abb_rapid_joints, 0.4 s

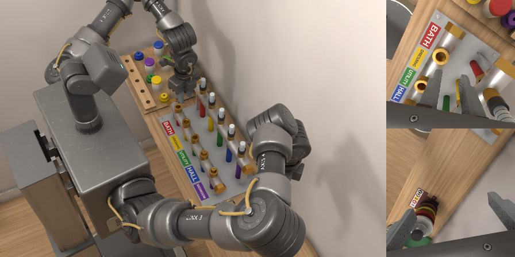R joints 154 43 -131 122 -75 41 -153, 405 -335 387, 0 0 -100, 76 65 0, 110. L joints 111 31 -115 126 -68 6 106, 432 211 162, 0 -1 -100, 97 24 0, 27. Torso joints 737. Base. Camera -54 -722 1422, 28 51 -81, 87 -50 -1
T_ROB_R: MoveAbsJ [154.4,42.7,-130.8,121.7,-75.1,41.3,-152.5], vmax, fine, tool0;
T_ROB_R: g_MoveTo 110.0;
T_ROB_L: MoveAbsJ [110.7,30.8,-115.2,125.7,-67.9,6.4,106.1], vmax, fine, tool0;
T_ROB_L: g_MoveTo 26.8;
Set_torso [736.6];
Set_base [0.0,0.0,0.0];

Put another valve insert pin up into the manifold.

T_ROB_R: MoveAbsJ [154.3,42.6,-130.8,121.8,-75.0,41.2,-152.4], vmax, fine, tool0;
T_ROB_L: MoveAbsJ [111.7,45.6,-122.4,118.4,-68.2,5.6,76.6], vmax, fine, tool0;
